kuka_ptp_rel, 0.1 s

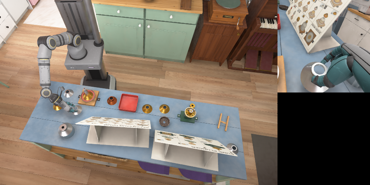R joints 22 47 18 82 43 48 -62, 560 58 76, -25 40 -88, 85 53 0, 21, tips 13 16 105, 13 61 106, 5 37 55. Torso joints 517. Base. Camera 1094 510 1203, -51 0 -86, 1 100 -1

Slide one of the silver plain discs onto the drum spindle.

PTP_REL {A1 0.27, A2 -3.19, A3 0.46, A4 1.41, A5 -0.35, A6 1.85, A7 0.85}
GRIP(5.0)
SET_middle({middle_x 0.0, middle_y -1.0, middle_z 0.3})
